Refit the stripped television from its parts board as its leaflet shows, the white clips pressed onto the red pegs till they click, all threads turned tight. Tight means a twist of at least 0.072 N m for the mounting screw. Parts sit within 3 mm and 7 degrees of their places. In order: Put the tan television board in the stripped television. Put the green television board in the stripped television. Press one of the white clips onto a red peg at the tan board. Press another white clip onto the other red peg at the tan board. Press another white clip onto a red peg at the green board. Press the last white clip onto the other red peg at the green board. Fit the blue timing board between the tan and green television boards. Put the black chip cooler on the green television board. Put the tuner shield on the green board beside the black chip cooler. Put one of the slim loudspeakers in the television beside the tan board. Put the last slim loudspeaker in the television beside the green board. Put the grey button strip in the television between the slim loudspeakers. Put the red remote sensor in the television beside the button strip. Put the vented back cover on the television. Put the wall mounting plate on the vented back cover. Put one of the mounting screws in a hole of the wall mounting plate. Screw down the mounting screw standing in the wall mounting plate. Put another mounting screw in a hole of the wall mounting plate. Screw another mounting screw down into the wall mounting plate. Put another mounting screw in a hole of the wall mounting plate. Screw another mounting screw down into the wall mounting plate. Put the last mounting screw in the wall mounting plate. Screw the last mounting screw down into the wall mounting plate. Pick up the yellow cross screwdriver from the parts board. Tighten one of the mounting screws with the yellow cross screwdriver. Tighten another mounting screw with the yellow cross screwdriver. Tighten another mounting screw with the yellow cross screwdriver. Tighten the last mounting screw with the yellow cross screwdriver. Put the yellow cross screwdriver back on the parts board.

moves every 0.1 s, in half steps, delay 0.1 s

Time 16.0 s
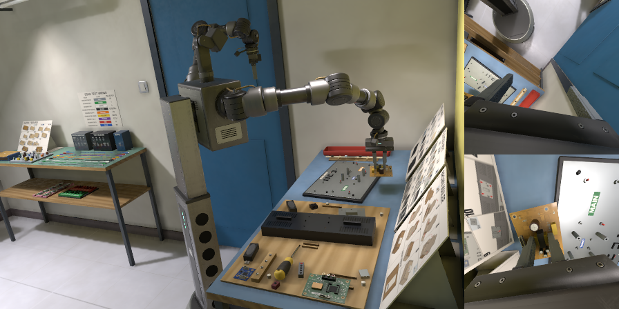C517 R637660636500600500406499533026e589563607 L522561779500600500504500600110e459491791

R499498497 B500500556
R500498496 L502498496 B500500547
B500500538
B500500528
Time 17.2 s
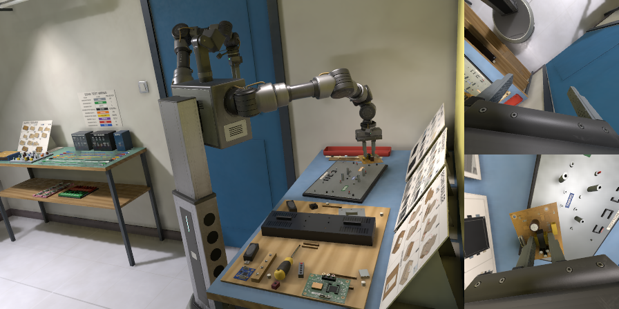C517 R640660677500600500401500511026e600563638 L496561791500600500482500598110e432491789

R497498507500460500500
R495500511500438500500e501504507
R495498517500422500500e500498515
R493498517500414500500e499502513
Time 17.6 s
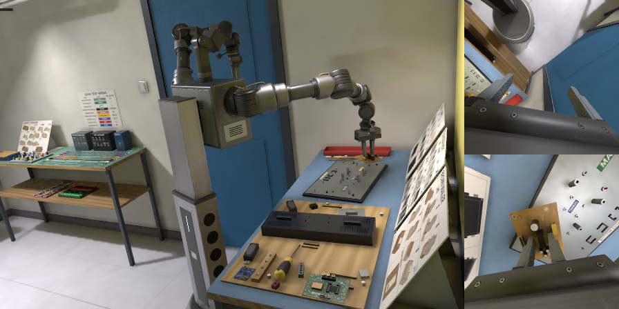C517 R639660679499600500402499478026e600563639 L496561791500600500482500598110e432491789

R494498519501412498500e496496514
R493500517501412498500e498500510
R495498517500410500500e498500514 Le500498500
R494500515500412500500e496502514
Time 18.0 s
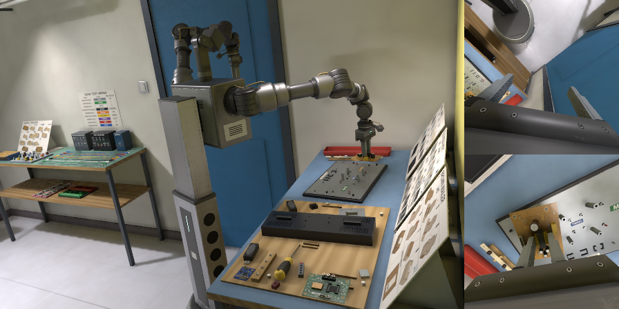C517 R638659682500600500434500424026e599563641 L496560791500600500482500598110e432491789

R495500517500412500500e497500516
R494496519501412498500e495500511
R493500517501412498500e495500511
R493502517500412500500e496502514 Le500500500
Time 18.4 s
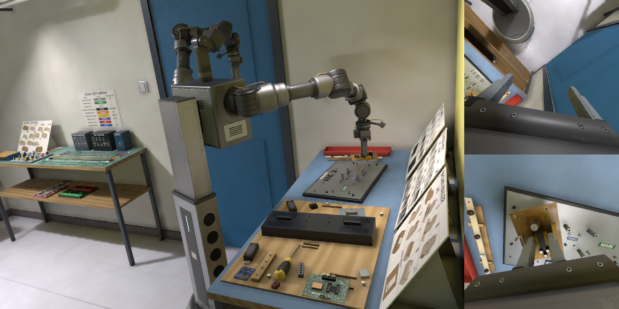C517 R637660686500600500492500400026e599564645 L496561791500600500482500598110e432491789

R495504517500410500500e497506516
R493510517500412500500e498510514
R497508518500414500500e497504518
R494522515500418500500e496514520 Le500500500
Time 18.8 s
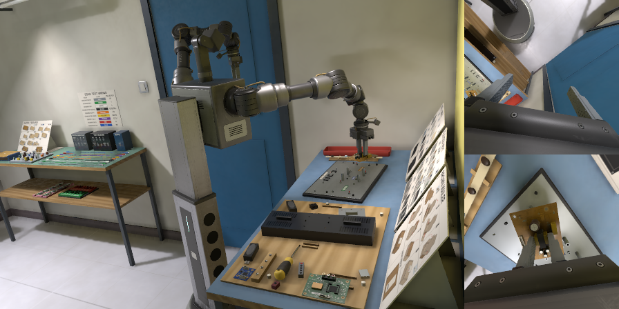C517 R636661690500600500553500415026e598565647 L496560791500600500482500598110e432491789

R495530513500430500500e497524518
R498540510501458498500e498534514
R498548504501484498500
R500534500
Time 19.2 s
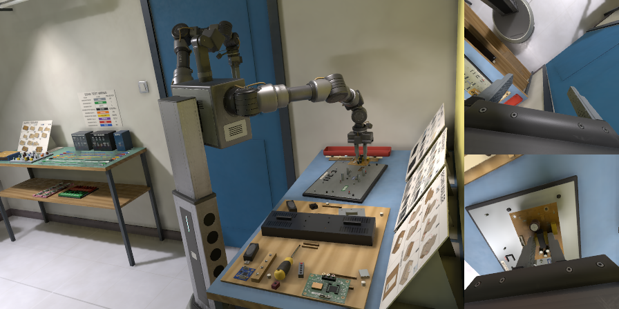C517 R635668692500600500582500443026e597569651 L496561791500600500482500598110e432491789

R501516498500500500500
hold
hold
hold
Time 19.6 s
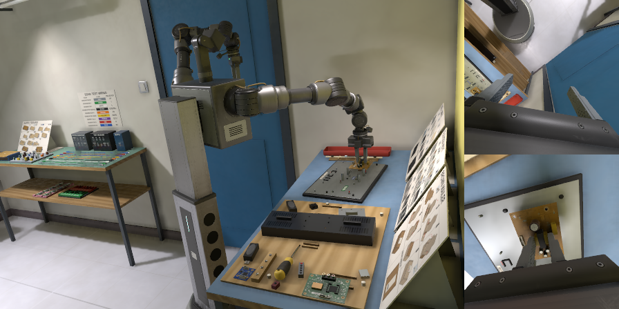C517 R635672692500600500582500443026e597573652 L496561791500600500482500598110e432491789

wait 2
R500500500
R498504499
R498508499
R498510499
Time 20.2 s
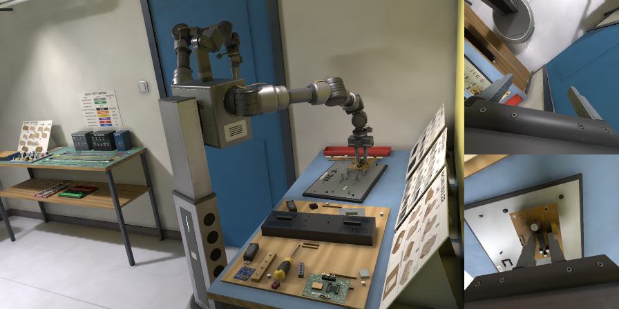C517 R635672692500600500582500443026e597573652 L496561791500600500482500598110e432491789

R500508500
R500508500
R500508500
R500510500
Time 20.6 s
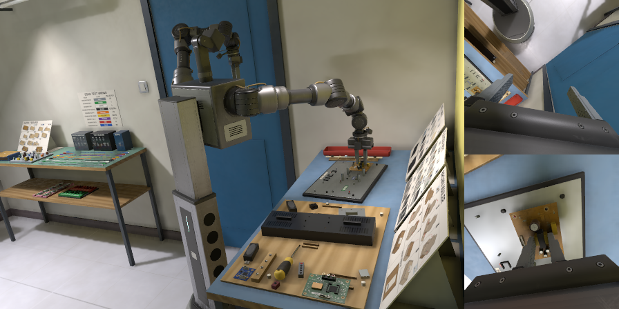C517 R635674692500600500582500443026e596575653 L496561791500600500482500598110e432491789

R500506500
hold
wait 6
R498500499500500500510
R498500499500498500508
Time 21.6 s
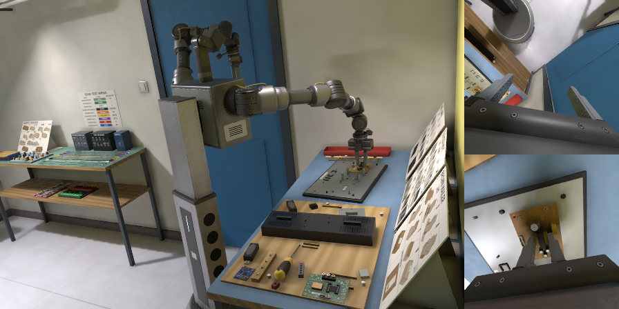C517 R635675692500600500582500443026e596576653 L496561791500600500482500598110e432491789

hold
R499500502500500500500
hold
hold
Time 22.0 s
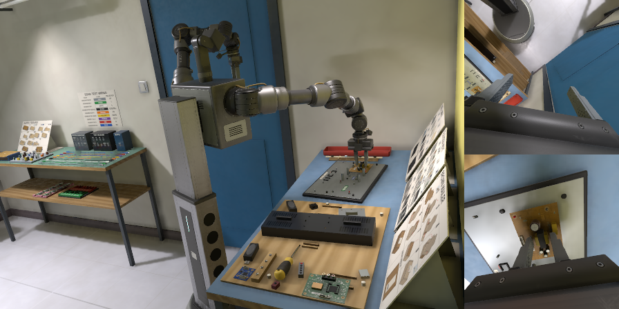C517 R635676692500600500583500444034e596576653 L496561791500600500482500598110e432491789

R500496500
R501480498
R499460493
R492438468500506500500
R482430436500512500500
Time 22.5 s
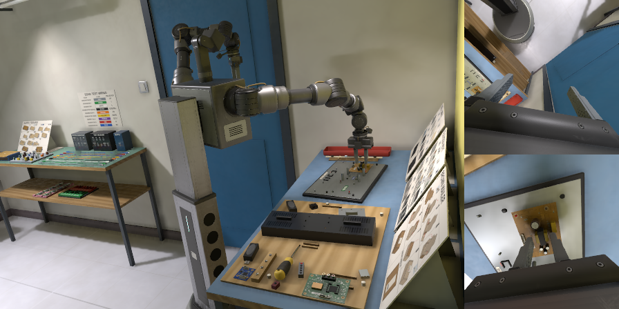C517 R635672692500600500583500444034e597573651 L496561791500600500482500598110e432491789

R473452400500518500500
R465482377499522502500
R464498365499524502500
R463500367499526502500
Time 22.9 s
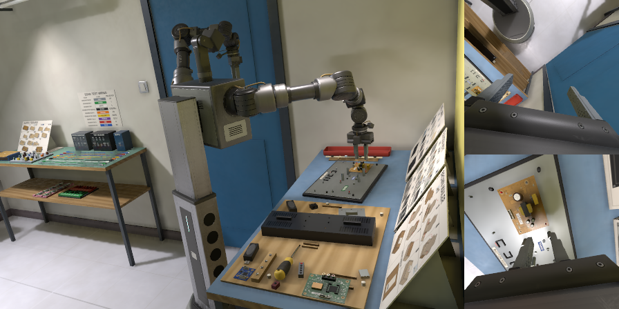C517 R629662674501600500576499434034e600564628 L496561791500600500482500598110e432491789

R463500367499526502500
R461500371502524501500e468494369
R461500366500524500500
R463500367500524500500
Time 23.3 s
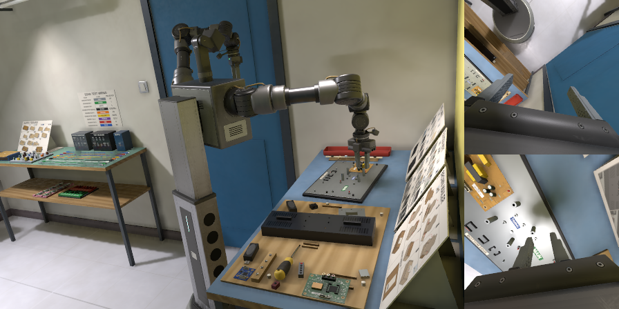C517 R622662646500600500563500422034e596563599 L496561791500600500482500598110e432491789

R465500368499524502500
R463502367499524502500
R463500367499524502500
R462500369500524500500
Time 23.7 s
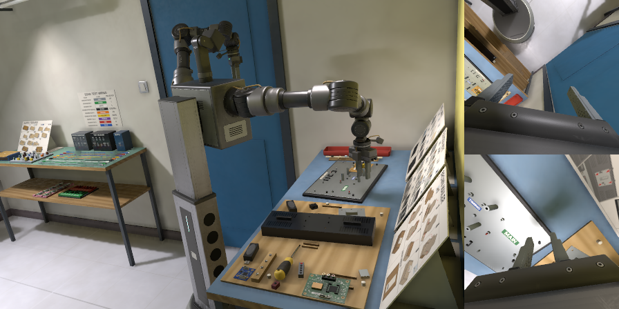C517 R614662619500600500548500412034e584565574 L496561791500600500482500598110e432491789

R463500367500526500500
R461500366500526500500
R464500370500524500500
R464500370499524502500e412508437
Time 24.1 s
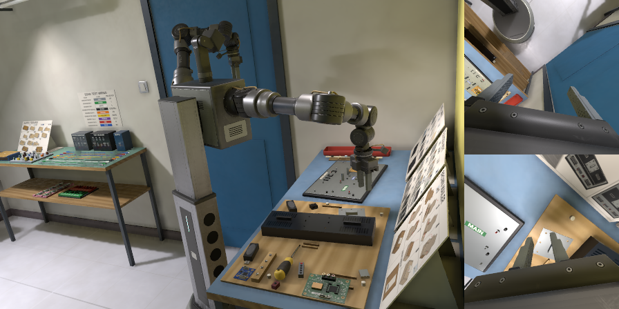C517 R606662591500600501531500405034e565570553 L496561791500600500482500598110e432491789

R464500370497524501500e422494449
R466500375498522499500e427486458
R473500404498518499500
R481500431500514500500
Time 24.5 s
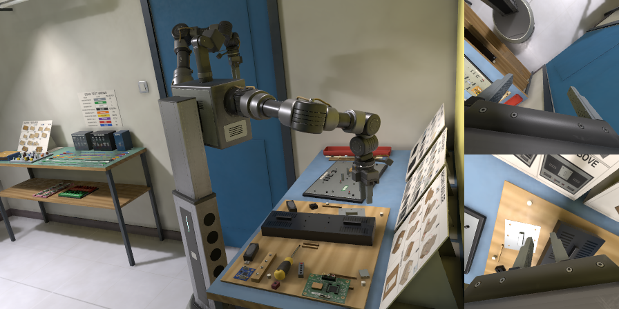C517 R598662565500600500515500401034e548570542 L496561791500600500482500598110e432491789

R491500466
hold
hold
hold
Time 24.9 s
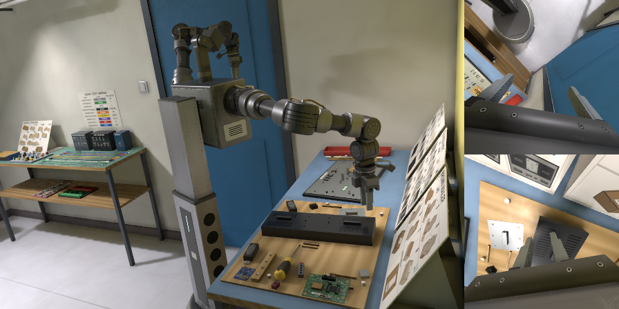C517 R596662555500600501509501400034e542569540 L496561791500600500482500598110e432491789

hold
hold
B500500495
B500500482
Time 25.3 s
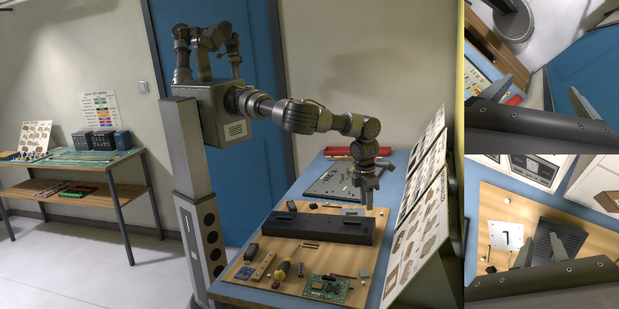C517 R596662556500600500509500400034e543569540 L496561791500600500482500598110e432491789

R499500497 B500500464
L503500497 B500500447
R498502495 B500500438
B500500437
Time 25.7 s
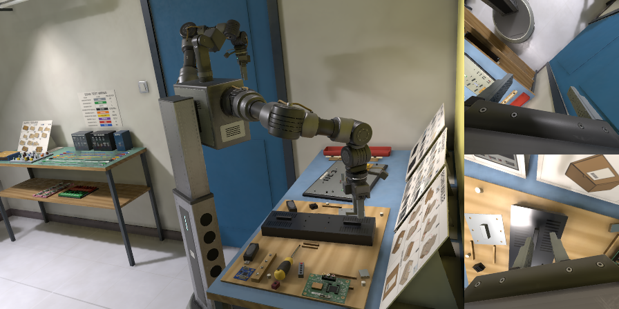C517 R581662540500600500498500400034e530569532 L510561785500600500493500600110e443491791

R498500499 B500500442
B500500453
B500500471
R503498503 L498500504
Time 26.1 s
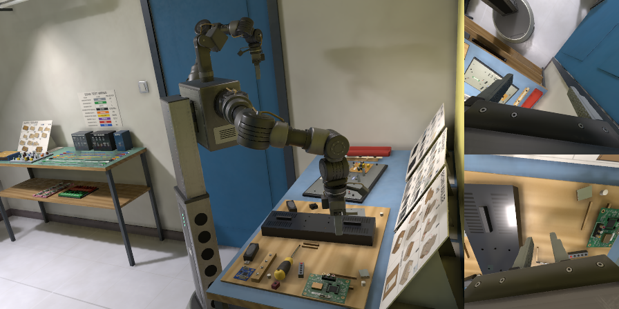C517 R560662521500600501482501402034e506569521 L528561774500600500509500600110e464491790

R505498504 L498500506
hold
hold
hold
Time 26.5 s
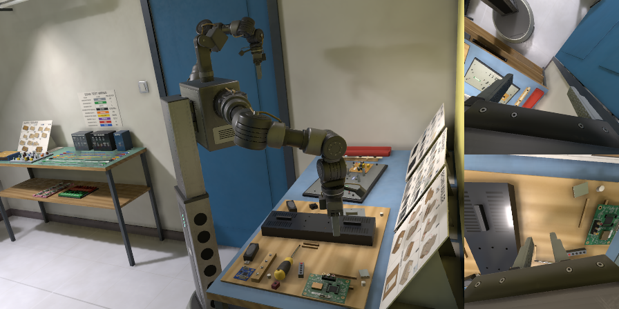C517 R559662521500600500481500402034e504569520 L528561775500600500509500600110e466491790

hold
hold
L500500500
hold
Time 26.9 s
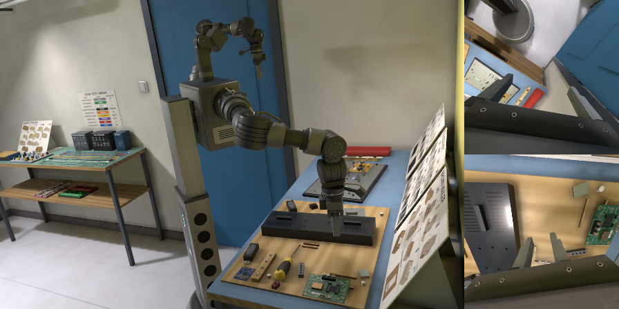C517 R559662521500600500482500402034e504569520 L528561774500600500509500600110e466491790

hold
R484500476500506500500
R468500447500510500504
R448500417500516500500e464480493
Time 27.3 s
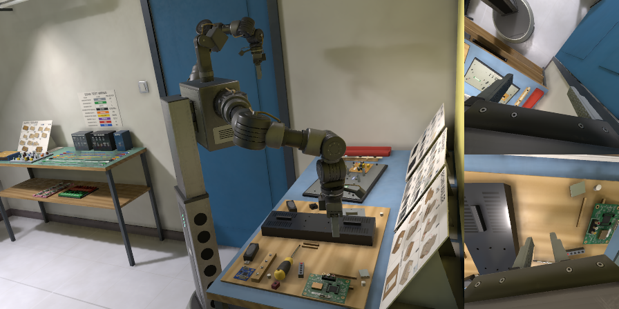C517 R557662518500600500479500402034e503569520 L528561774500600500509500600110e466491790

R436500399500522500505e461482494
R430500388500524500500
R430502388500524500500
R434512394498522499500
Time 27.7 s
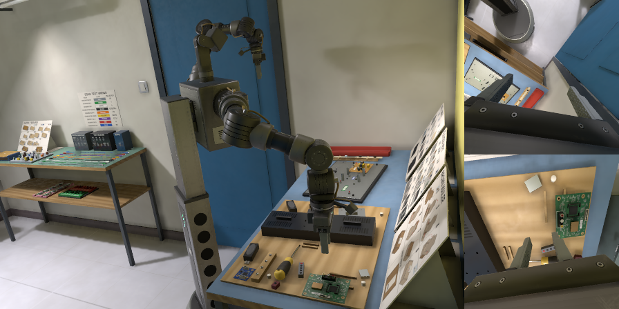C517 R544662497500600501465501406041e496566519 L528561774500600500509500600110e466491790

R444526407498520499500
R465538439498512499500
R486542472
R496530494e506522501
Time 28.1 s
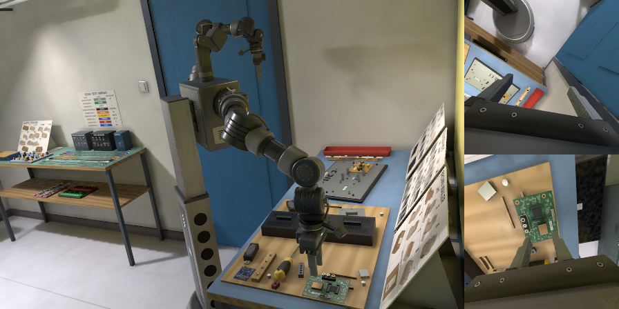C517 R534668481500600501454501411041e496567519 L528560774500600500509500600110e466491790

R498514499
hold
R497500501500502500500
hold
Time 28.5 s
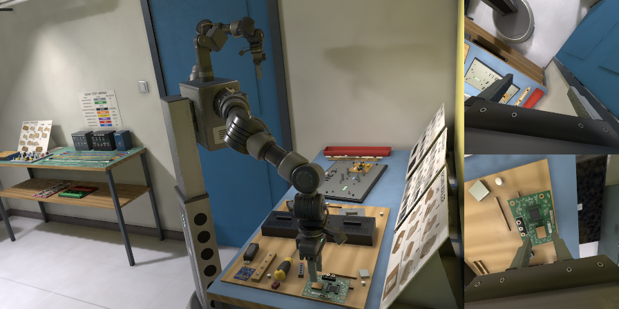C517 R534671480500600500454500411041e497570520 L528561774500600500509500600110e466490790

R502500501
hold
hold
hold
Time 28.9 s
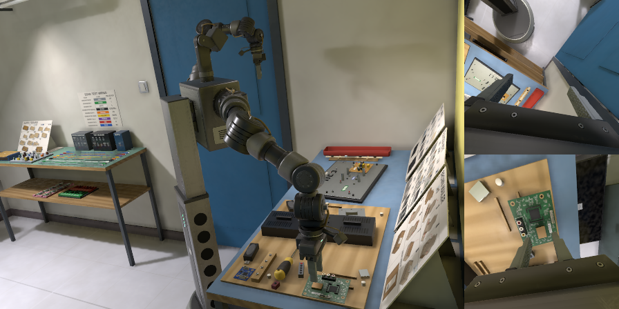C517 R534671480500600500453501411041e497570520 L528561774500600500509500600110e466490790

R498506499505500498496
R498512499511500494490
R501516498515500491500
R501518498515500491500
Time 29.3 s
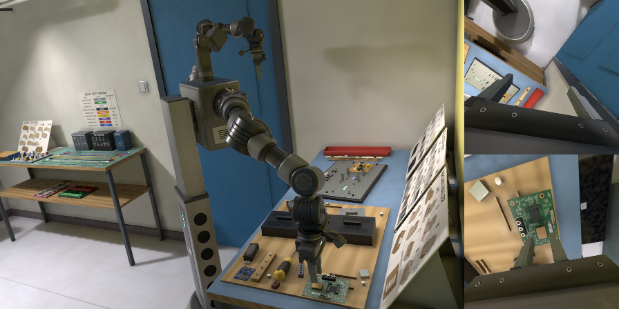C517 R534673480503600505454506412031e498571520 L528561774500600500509500600110e466490790

R502522501
R503528503
R503530503
R501530503500500500497e509528504
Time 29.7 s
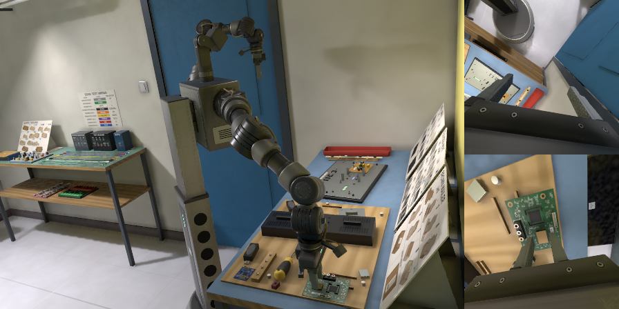C517 R534678481506599511454512412031e502575520 L528561774500600500509500600110e466490790

R499518502500500500497e500524504
hold
hold
R500500500500500500481
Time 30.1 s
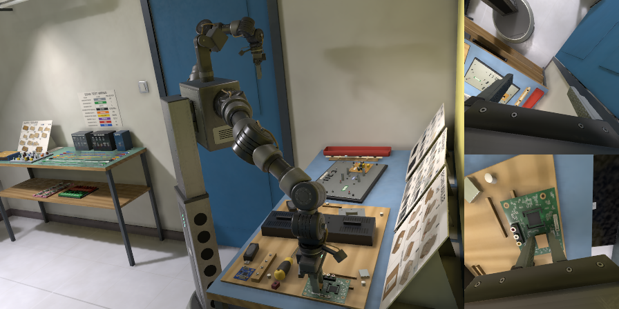C517 R534681481506599511454512412028e503579521 L528560774500600500509500600110e466491790

hold
hold
hold
hold
hold
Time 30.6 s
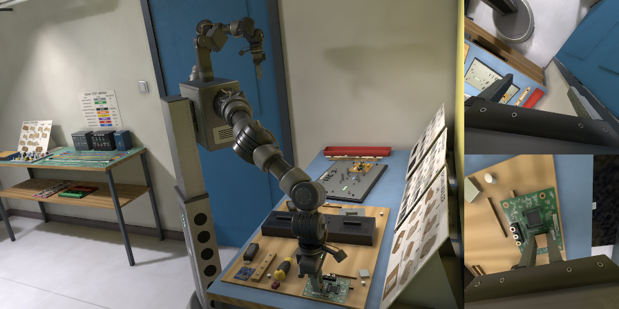C517 R534681481506599511454512412020e503579521 L528561774500600500509500600110e466491790

R500486500
R499466502
R501434507500498500500
R505410519500494500500e457452493
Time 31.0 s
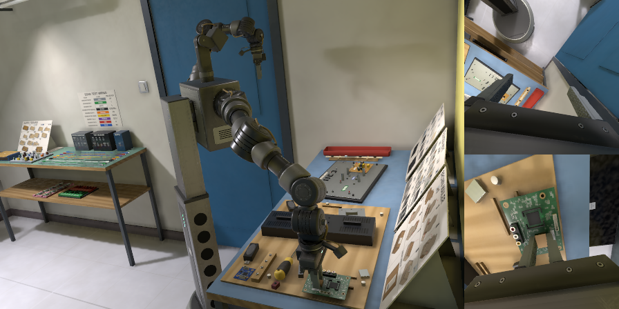C517 R535677481506599511454512412020e501577520 L528561774500600500509500600110e466491790

R519418553498486499500
R533446590498476499500
R546474613496470498500
R549492621496468498500
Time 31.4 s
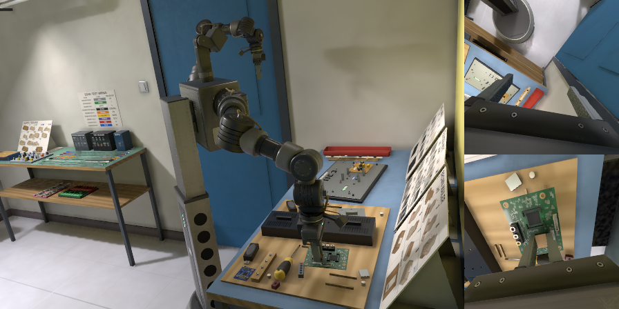C517 R539663494505599509465510407020e491569519 L528560774500600500509500600110e466491790

R548500622499468497500e498510499
R549502625499468497500
R548500622498468499500
R548500622498468499500
